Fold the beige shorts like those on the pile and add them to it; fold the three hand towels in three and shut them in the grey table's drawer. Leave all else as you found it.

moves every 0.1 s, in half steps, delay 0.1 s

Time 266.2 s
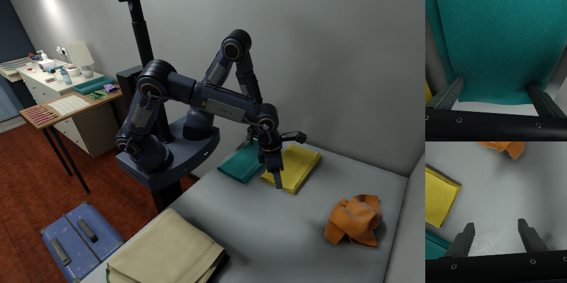C535 R547639388523597495486498401062e460556403 L550685493517597519425500566100e517553477

R563488497501518494500 L529502538508500494500
R560492497501516494500 L529502538508500494500
R556494498501514494497 L527502532507500492500
R552494499499514496500 L524502532505500494500
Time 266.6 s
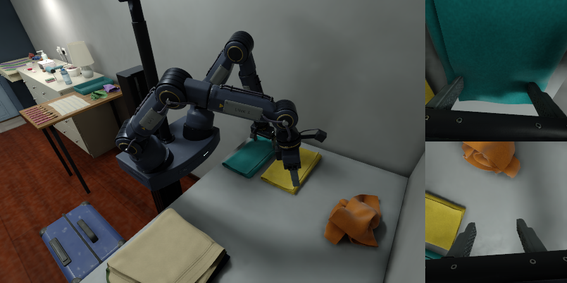C535 R560637387525597493474500403059e470563406 L556685500521595523425500567100e520555476

R546494501499512496500 L521502527505500496500
R527498502500506497500 L514502519503500498500
R508500501
hold
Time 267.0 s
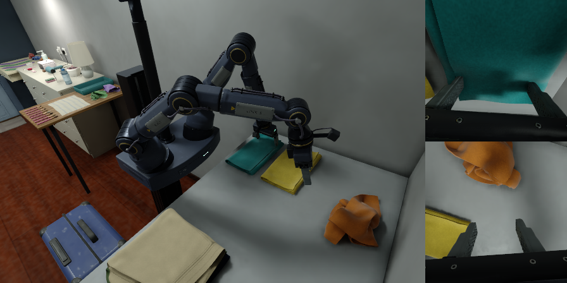C535 R566637387526596492469500405059e475568407 L559684504522594525425500567100e521556476

hold
hold
hold
L499480498498500497500
L498456491493500498497e465464529
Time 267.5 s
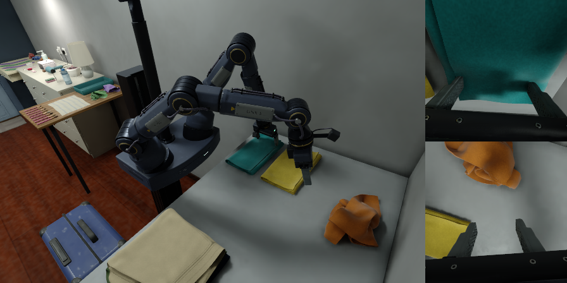C535 R567637387526596492469500405059e475568407 L559683503523594524425501566100e520555477

L498448487489500496500e460456543
L500448480488500497493
L508452471486500495500
L518454461487500492495
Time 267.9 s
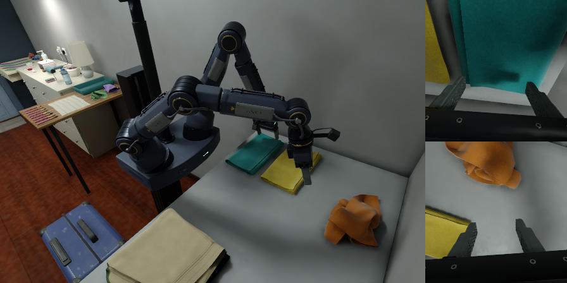C535 R567636387526596492469500405059e475568407 L559674500525595517425507566093e513547485

R497498500 L530456447484500492500
L540456437483500490494
L551458429481500492500
L556464422481500492494
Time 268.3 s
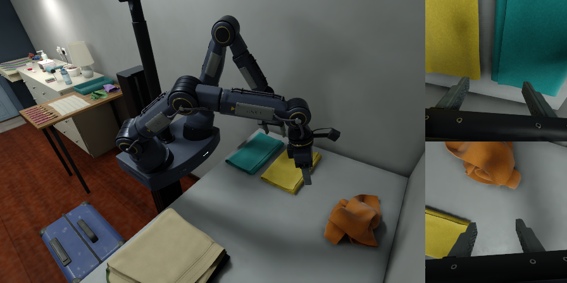C535 R566636387526596492469500405059e475568407 L568663486531595504426521564082e508542494

L561472419480500490500
L562478413480500490493
L557488417479500488500
L556494418479500486494
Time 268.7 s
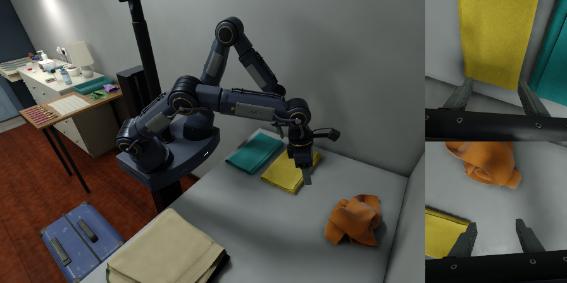C535 R567636387526596492469500405059e475568407 L582659468538592491428536560069e513544494

L554496419478500484500
L556496415477498483494
L554498416478498484500
L553498417480500483495
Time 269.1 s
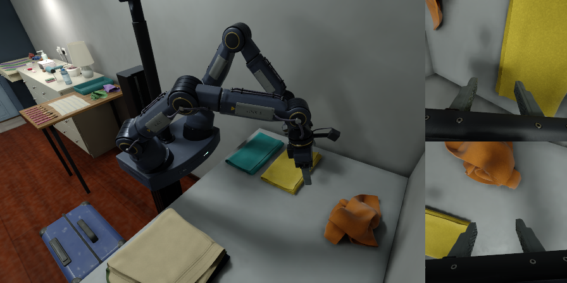C535 R567636387526596492469500405059e475568407 L594659450548585477433552552057e520550488

L554498422480498483500
L552500423480498483496
L548502431482500486500
L547506437486500488497
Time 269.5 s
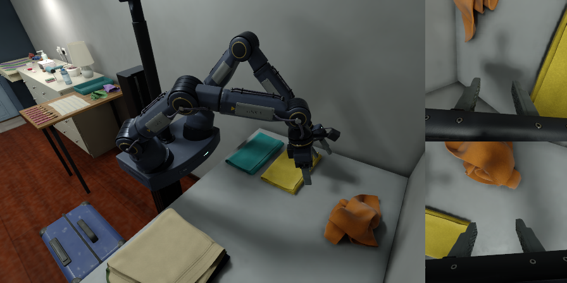C535 R567636387526596492469500405059e475568407 L604659436556576468438565544048e524555482

L545514443487498490500
L542522446490498490497
L538526451491500492500
L535526456492500493500
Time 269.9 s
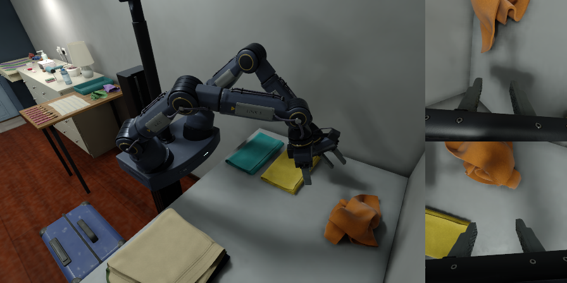C535 R567636387526596492469500405059e475568407 L615663423562569462442572538042e530564475

L532526463492500493500
L527524467495500494500
L516516481496498495500
L502504493498500497497
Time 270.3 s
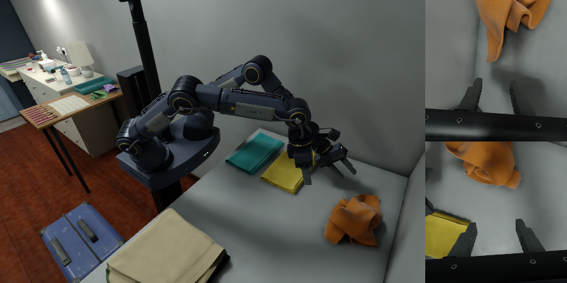C535 R567636387526596492469500405059e475568407 L621669416565565460445576535042e535574469

hold
L497498502500500500500
hold
hold
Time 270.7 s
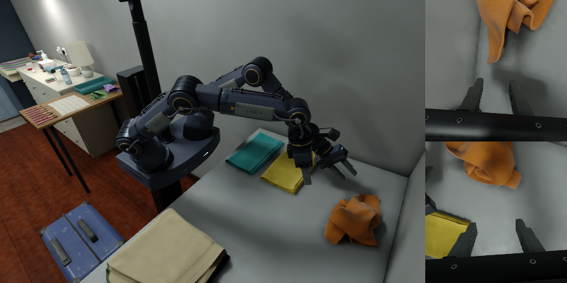C535 R567636387526596492469500405059e475568407 L622669415565564459446577534039e535576468

hold
hold
hold
L497496500
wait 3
B504500500
